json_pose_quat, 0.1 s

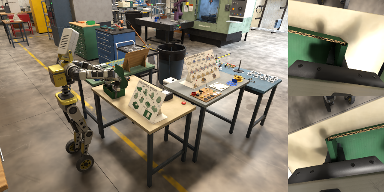R 451 -152 25, -21 1 -98, 7 100 0, 9. L 471 83 20, -15 1 -99, 7 100 0, 10. Base. Camera -488 -1926 1120, 53 70 -48, 80 -61 0
{"right": {"position": [0.451, -0.152, 0.025], "rotation": [0.104, -0.033, -0.994, -0.004], "gripper": 0.009}, "left": {"position": [0.471, 0.083, 0.020], "rotation": [0.077, -0.033, -0.996, -0.004], "gripper": 0.010}, "base": [0.000, 0.000, 0.000]}

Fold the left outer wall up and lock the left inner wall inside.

{"right": {"position": [0.452, -0.152, 0.025], "rotation": [0.103, -0.031, -0.994, -0.004], "gripper": 0.000}, "left": {"position": [0.467, 0.083, 0.017], "rotation": [0.104, -0.028, -0.994, -0.004], "gripper": 0.008}}
